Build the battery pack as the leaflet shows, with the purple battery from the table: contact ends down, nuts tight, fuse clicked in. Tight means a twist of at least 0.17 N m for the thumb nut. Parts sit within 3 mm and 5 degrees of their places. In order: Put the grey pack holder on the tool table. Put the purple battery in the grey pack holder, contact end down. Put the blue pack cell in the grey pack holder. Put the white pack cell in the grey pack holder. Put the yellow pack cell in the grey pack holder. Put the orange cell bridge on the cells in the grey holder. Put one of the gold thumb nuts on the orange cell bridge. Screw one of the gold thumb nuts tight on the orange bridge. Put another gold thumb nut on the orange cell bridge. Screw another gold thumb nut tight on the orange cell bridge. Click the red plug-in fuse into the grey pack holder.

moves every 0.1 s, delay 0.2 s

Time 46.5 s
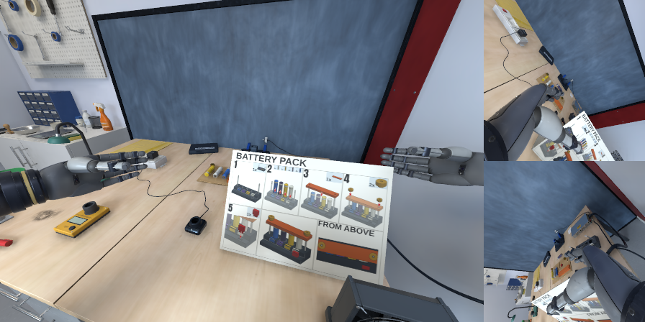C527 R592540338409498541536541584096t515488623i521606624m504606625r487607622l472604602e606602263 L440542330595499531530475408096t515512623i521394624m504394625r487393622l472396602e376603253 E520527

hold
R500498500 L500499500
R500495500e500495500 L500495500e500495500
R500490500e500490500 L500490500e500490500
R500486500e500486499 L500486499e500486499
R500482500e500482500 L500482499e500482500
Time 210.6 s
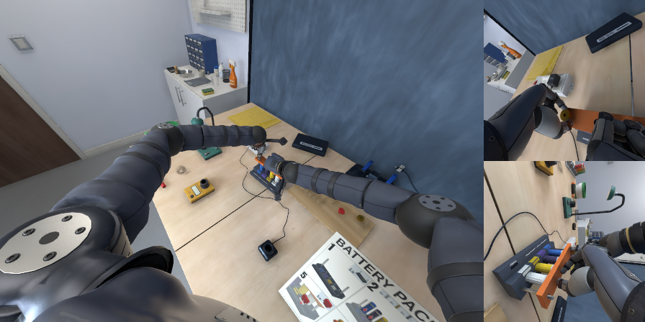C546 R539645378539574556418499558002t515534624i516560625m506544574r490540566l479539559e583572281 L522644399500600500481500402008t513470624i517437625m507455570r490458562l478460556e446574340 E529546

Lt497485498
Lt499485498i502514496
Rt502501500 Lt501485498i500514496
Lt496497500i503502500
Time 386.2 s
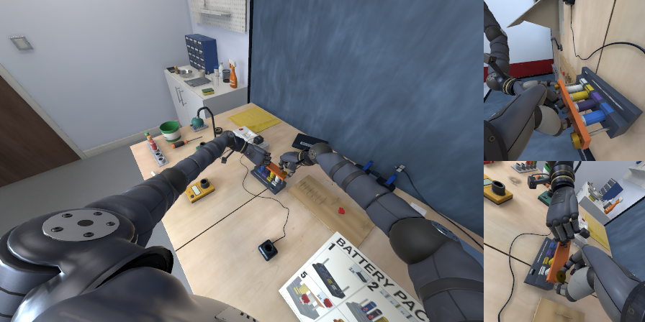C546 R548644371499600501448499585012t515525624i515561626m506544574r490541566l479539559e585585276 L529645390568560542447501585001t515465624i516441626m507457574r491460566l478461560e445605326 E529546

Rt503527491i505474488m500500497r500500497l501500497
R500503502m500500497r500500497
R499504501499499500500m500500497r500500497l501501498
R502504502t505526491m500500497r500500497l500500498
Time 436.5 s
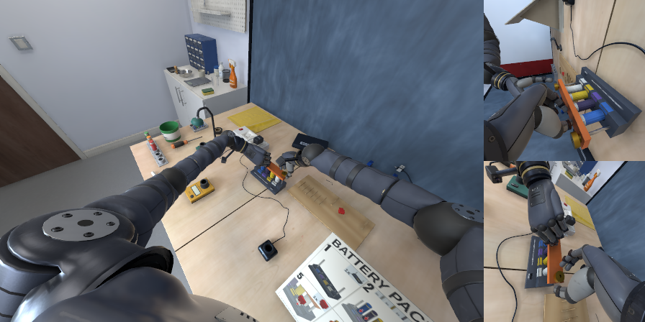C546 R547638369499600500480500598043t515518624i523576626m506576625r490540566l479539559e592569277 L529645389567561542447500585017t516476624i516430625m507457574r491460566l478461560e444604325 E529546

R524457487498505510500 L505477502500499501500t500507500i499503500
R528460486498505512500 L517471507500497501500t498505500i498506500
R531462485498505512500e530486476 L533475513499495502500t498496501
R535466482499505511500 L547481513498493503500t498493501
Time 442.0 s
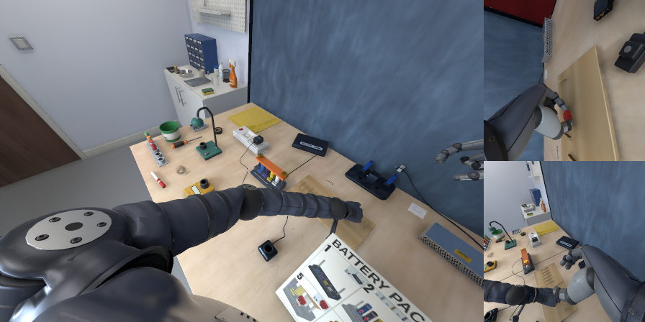C546 R630578319434574509514500599045t515516624i523577626m506577626r490540566l479539559e633559218 L607668334517581556404500529008t515470623i516437624m507457566r491461559l479461553e502601307 E529546

L500498500t501490497i501510497m500499498
L498486501t502488497i502512497r499499499l500499499
L493473502500500499500t501490497i501509497m500499499
L480466505500501498500t501494499i501505499r499499499l500499499
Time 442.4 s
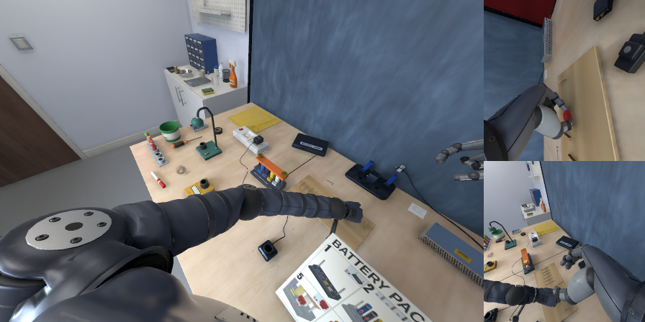C546 R630578319434574509514500599045t515516624i523577626m506577626r490540566l479539559e633559218 L607667333517581556404500529008t515469624i515437624m507456563r491460558l479460552e501600309 E529546

L468464508500501498500t501493498i501506498r500498499e458495535
L460464511501501497500t501491498i502509498e452493535
L457466511501500497500t501489497i502511497
L456467512500499497500t501487496i502513496
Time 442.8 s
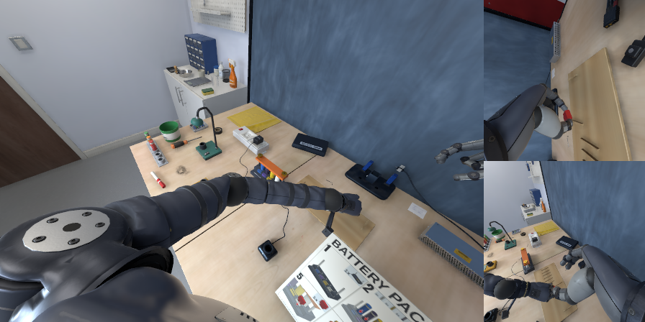C546 R631578319434574509514500599045t515516624i523577626m506577626r490540566l479539559e633559218 L597653336520580556405503530008t515469624i516437624m507455563r490458556l478458551e484599322 E529546

L456468512499498498500t502485495i502514495
L456470513496494499500t502483494i502516494
L456473514494491500500t502484495
L459478515492487500500t502483494i502517494
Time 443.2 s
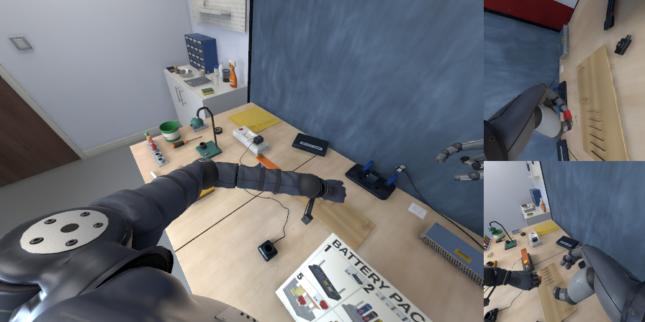C546 R631578319434574509514500599045t515516624i523577626m506577626r490540566l479539559e633559218 L576637342521580556404507526007t515469623i516437624m507455563r490457556l478458551e464595331 E529546

L464484514491485501500
L471490512490484501500
L476494511490484501500e486496502
L478497511490484500500t501486496i502514496
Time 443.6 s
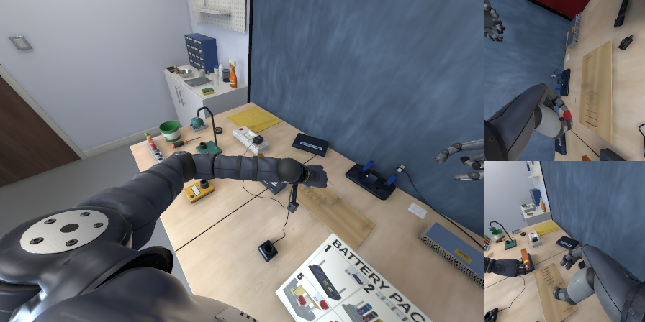C546 R631578319434574509514500599045t515516624i523577626m506577626r490540566l479539559e633559218 L561630347512586550401509508007t515469623i515437624m507455563r490457556l478458551e452593333 E529546

L480497511490484499500t501492498i502508498
L480498510490485499500t501494499i501507499
L481497510490485499500i501507498
L481498510490484498500
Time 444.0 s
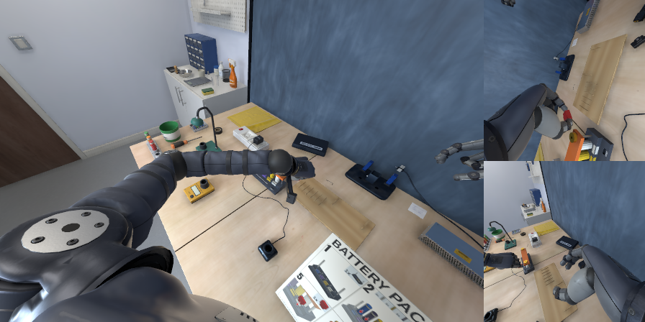C546 R630578319434574509514500599045t515516624i523577626m506577626r490540566l479539559e633559218 L552629351502592538402510483008t514469624i516437625m507455563r490457556l478458551e446593333 E529546

L480499510490484497500
L480498510491485496500
L480498510491485496500
L479498510491484496500
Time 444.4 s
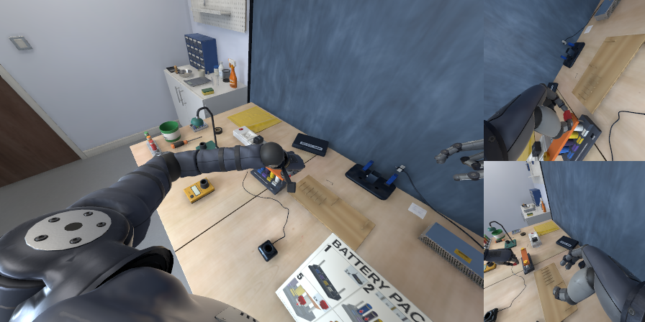C546 R630578319434574509514500599045t515516624i523577626m506577626r490540566l479539559e633559218 L543628355499597524409509459009t515470624i516437625m507455563r490457556l478458551e440594331 E529546

L479498510492484495500
L480499509493485494500
L480499509493485494500
L481500509493485494500e483499496
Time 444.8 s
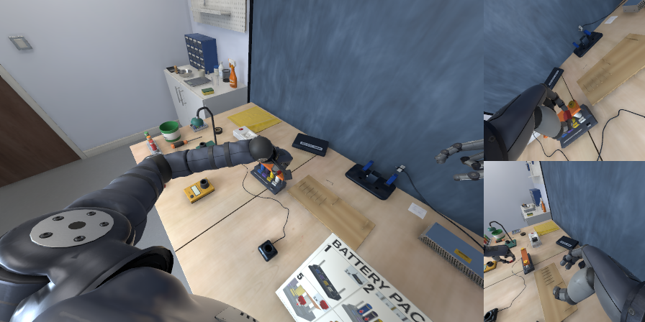C546 R630578319434574509514500599045t515516624i523577626m506577626r490540566l479539559e633559218 L534627358502599512422509438009t515470624i516437625m507455563r490457556l478458551e433595329 E529546

L482501509493484493500
R500500500 L485502508493484492500
L487503506494485492500
L489504505494485492500
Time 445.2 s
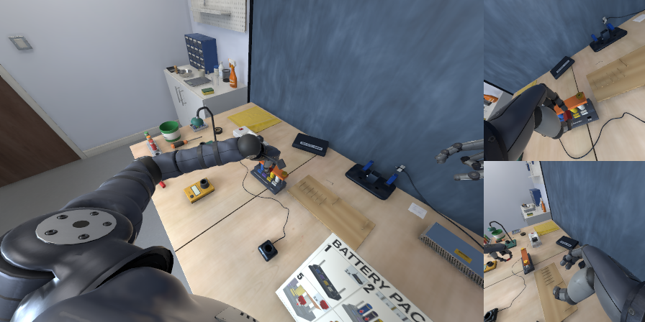C546 R631578319434574509514500599045t515516624i523577626m506577626r490540566l479539559e633559218 L526627362511599503439509421009t515470624i516437625m507455563r490457556l478458551e427595327 E529546

L491506505494485492500
L493507504495485491500
L495508503496485491500
L498510502497484491500
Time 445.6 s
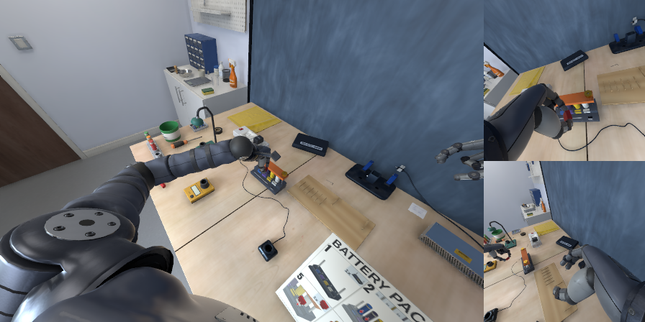C546 R631578319434574509514500599045t515516624i523577626m506577626r490540566l479539559e633559218 L522630364525597497462507408009t515470624i516437625m507455563r490457556l478458551e423599323 E529546

L500511502497484491500
L503512501497485490500
L504514500497485490500
L505515499498484490500
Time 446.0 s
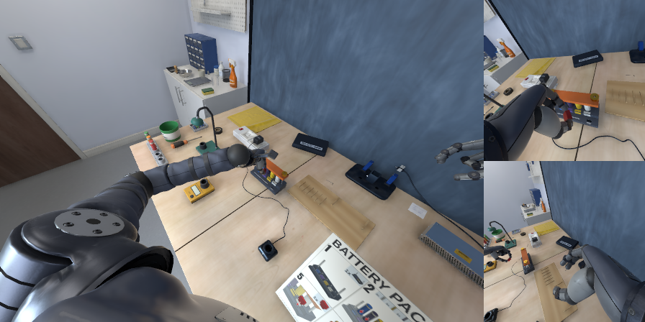C546 R631578319434574509514500599045t515516624i523577626m506577626r490540566l479539559e633559218 L522634365537593500483507402009t515470624i516437625m507455563r490457556l478458551e423605318 E529546

L506515498499484490500
L507514498500485490500t500491498i501508498e509519484
L507515498500485490500t500492498i501507498e511518483
L507515498501484490500e513520481
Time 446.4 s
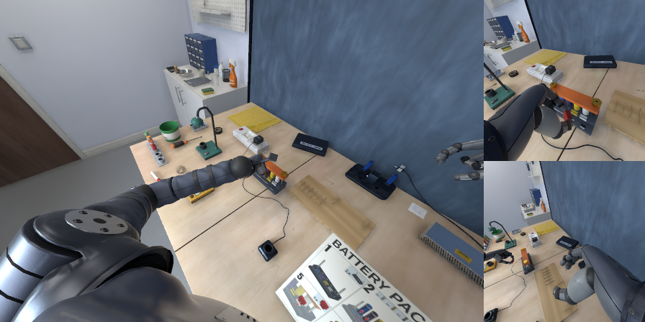C546 R631578319434574509514500599045t515516624i523577626m506577626r490540566l479539559e633559218 L525640365551586507507504400009t515470624i516437625m507455563r490457556l478458551e426614311 E529546

L507515498501484489500
L507515498502484489500
L507515498503484490500
L508515497503484490500t501490497i501509497
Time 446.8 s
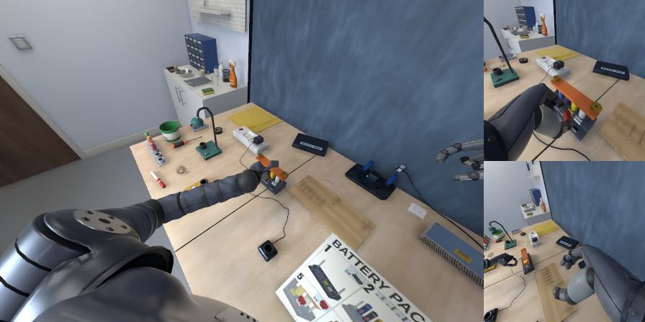C546 R631578319434574509514500599045t515516624i523577626m506577626r490540566l479539559e633559218 L529646365560577521531502405009t514470624i515437625m507455563r490457556l478458551e433623302 E529546

L508516497504484491500t501492498i501507498
L508516498504484491500e523514479
L507517498504485491500t501492498i501508498e522511481
L506520498504489494500t501493498i501507498e518508484
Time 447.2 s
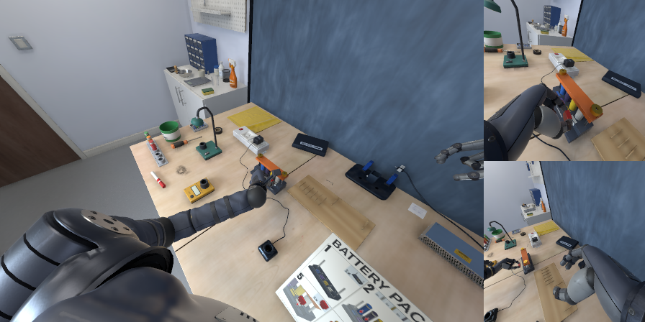C546 R631578319434574509514500599045t515516624i523577626m506577626r490540566l479539559e633559218 L532652364563566540552501415008t514469624i515437625m507455563r490457556l478458551e442630292 E529546

L504522498503493496500e513506488
L502515499
hold
hold
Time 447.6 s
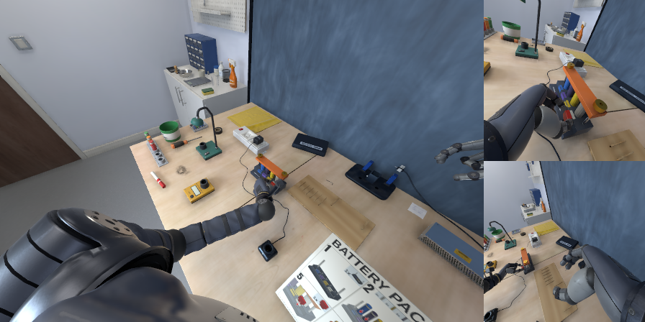C546 R630578319434574509514500599045t515516624i523577626m506577626r490540566l479539559e633559218 L534660364562559552564500423009t514470624i515437625m507455563r490457556l478458551e448632287 E529546

hold
L499500500499499497500
L498500502497500491500
L497499502496501486500
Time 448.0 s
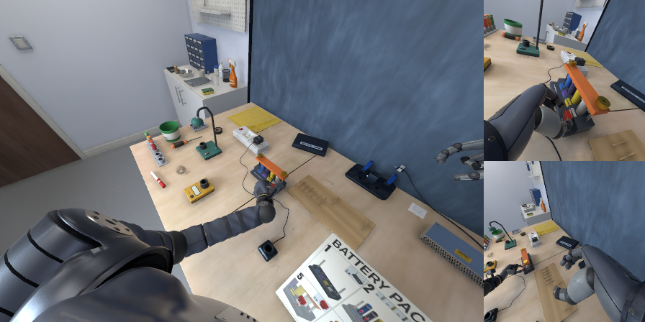C546 R631578319434574509514500599045t515516624i523577626m506577626r490540566l479539559e633559218 L534661364564557552565497424009t514470624i515437625m507455563r490457556l478458551e448633287 E529546

L496499502496500485500
L497500502497500488500
L499503501
L500504500
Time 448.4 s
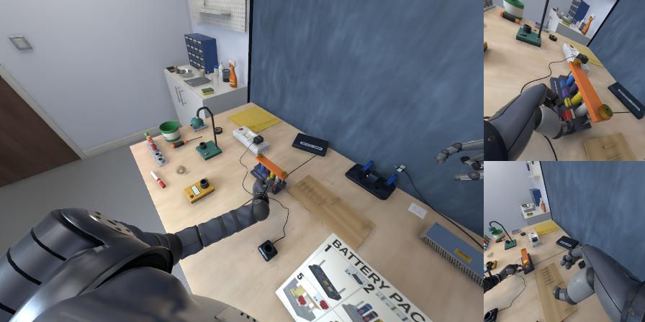C546 R631578319434574509514500599045t515516624i523577626m506577626r490540566l479539559e633559218 L534660365573547549562482424009t514470624i515437625m507455563r490457556l478458551e444633285 E529546

L500504500e499499502
L499503500
L499503500
L499503499
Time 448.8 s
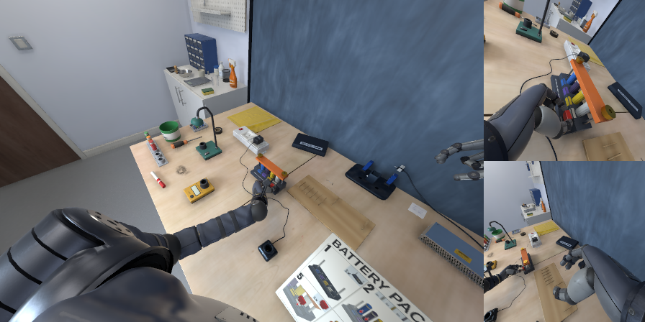C546 R630578319434574509514500599045t515516624i523577626m506577626r490540566l479539559e633559218 L533662365574546549562481424009t514470624i515437625m507455563r490457556l478458551e443633285 E529546

L498502499
L497501500
L497500500501500502500
L499500500501500506500
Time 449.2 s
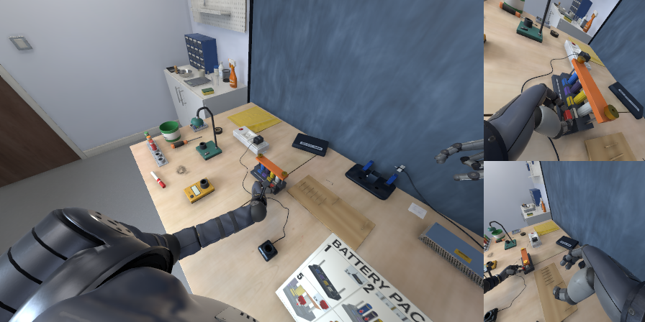C546 R630578319434574509514500599045t515516624i523577626m506577626r490540566l479539559e633559218 L533663365574546549562481424009t514470624i515437625m507455563r490457556l478458551e443633285 E529546

L503500500501500512500
L506500500502500515500
L506501500502500515500
L505502500502500511500t499492498i501508498
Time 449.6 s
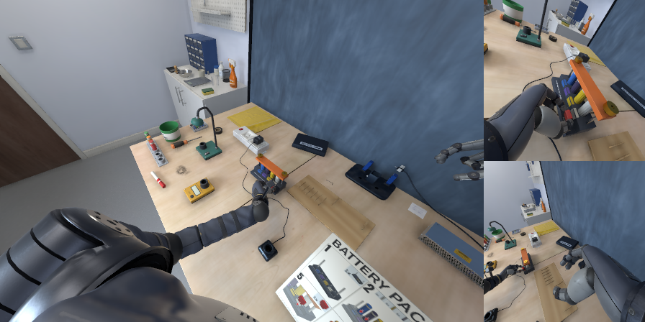C546 R631578319434574509514500599045t515516624i523577626m506577626r490540566l479539559e633559218 L534663365565557550564494423009t515470624i515437625m507455563r490457556l478458551e446633287 E529546

L503502500501500506500t499490497i501510497
Lt499488497i502512497
Lt500486496i503514496
L500502500t500484495i503516495
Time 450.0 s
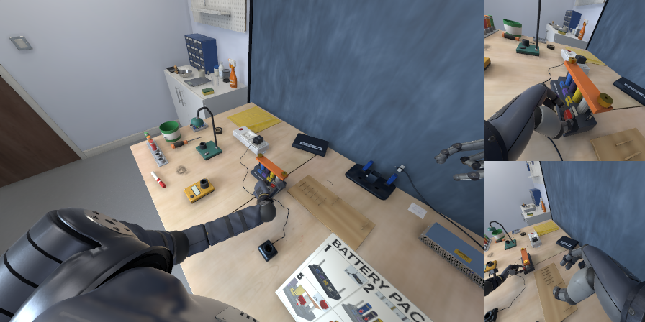C546 R631578319434574509514500599045t515516624i523577626m506577626r490540566l479539559e633559218 L534663365560562551564500423008t515469624i515437625m507455563r490457556l478458551e449632288 E529546

L500504500t501475491i503524490
L500507500499500499500t502471488i504528487
L501510500t502470488i506529487
L501512500
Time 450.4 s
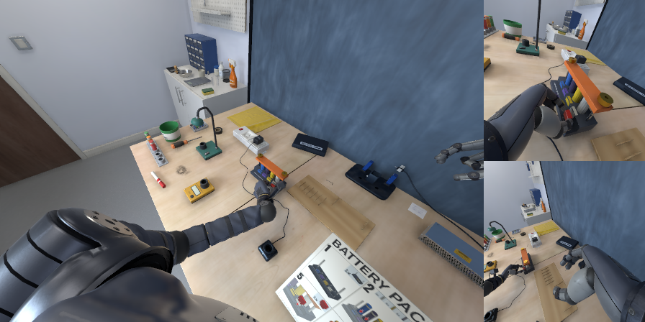C546 R631578319434574509514500599045t515516624i523577626m506577626r490540566l479539559e633559218 L535664365561561551564500423007t515469624i515438625m507455563r490457556l478458551e449633288 E529546

L500512500
L500510500
L500511500
L500512500
